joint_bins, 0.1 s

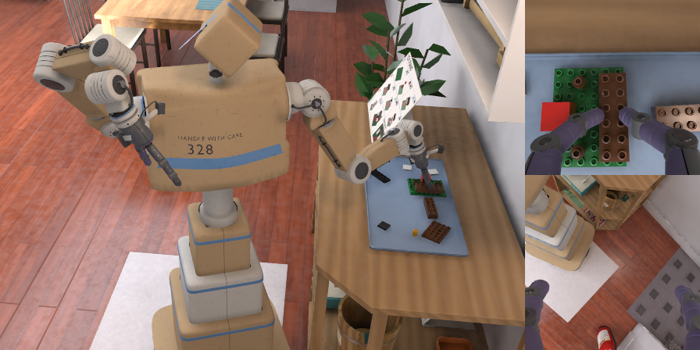R joints 150 28 -114 81 -84 63 122, 370 -193 1287, 2 40 -92, 91 36 18, 126, tips 0 -74 146, 0 74 147. L joints 10 25 111 86 4 -88 45, -21 770 833, 14 41 -90, 95 -31 1, 15, tips 0 15 146, 0 -16 146. Torso joints 528. Base. Camera 1524 -268 2058, -80 22 -57, 25 97 2

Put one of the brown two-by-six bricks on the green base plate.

128 128 128 128 128 128 128 255 128 128 128 128 128 128 128 128 128 126 128 130 128 0 128 128 128 128 128 128 128 128 128 128
